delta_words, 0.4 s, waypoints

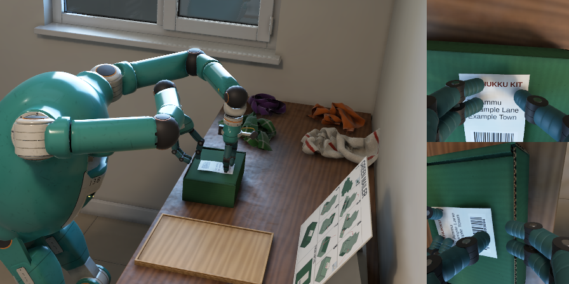R -10 853 1752, 41 91 -6, -89 42 16, 16, tips 0 -17 145, 12 16 146, -12 16 147. L 105 870 1746, -4 100 1, -17 0 -99, 31, tips 0 26 145, 12 -22 146, -12 -23 146. Base. Camera 1787, 3 41 91, 100 -7 0

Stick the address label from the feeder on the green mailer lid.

R right 30 up 4 near 60 tipaway 6 ccw 1 tipleft 5t500500500i500501500m500500500 L down 9 tipleft 1 close 15t500491498i500507499m500506499 B500500500
